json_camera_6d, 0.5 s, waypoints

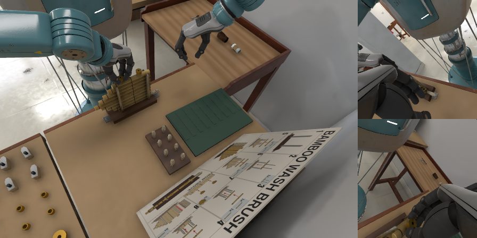R -167 -119 570, -10 55 83, 51 -69 51, 10, tips 14 34 124, 24 60 126, 6 57 124. L 39 -200 616, -9 54 84, 99 -5 14, 24, tips 15 -28 124, 24 -66 125, 6 -66 125. Base. Camera 586, 9 -54 -84
{"right": {"position": [-0.167, -0.119, 0.570], "rotation": [-0.857, -0.471, 0.212, 0.507, -0.692, 0.514], "gripper": 0.010, "thumb": [0.014, 0.034, 0.124], "index": [0.024, 0.060, 0.126], "middle": [0.006, 0.057, 0.124]}, "left": {"position": [0.039, -0.200, 0.616], "rotation": [-0.119, -0.842, 0.526, 0.989, -0.054, 0.136], "gripper": 0.024, "thumb": [0.015, -0.028, 0.124], "index": [0.024, -0.066, 0.125], "middle": [0.006, -0.066, 0.125]}, "base": [0.000, 0.000, 0.000]}

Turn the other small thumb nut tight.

{"right": {"position": [-0.168, -0.120, 0.572], "rotation": [-0.211, -0.829, 0.517, 0.973, -0.128, 0.191], "gripper": 0.000, "thumb": [0.017, 0.041, 0.122], "index": [0.023, 0.054, 0.124], "middle": [0.006, 0.054, 0.123]}, "left": {"position": [0.039, -0.200, 0.616], "rotation": [-0.119, -0.842, 0.526, 0.989, -0.055, 0.136], "gripper": 0.024, "thumb": [0.015, -0.028, 0.124], "index": [0.024, -0.066, 0.125], "middle": [0.006, -0.066, 0.125]}, "base": [0.001, 0.000, 0.000]}
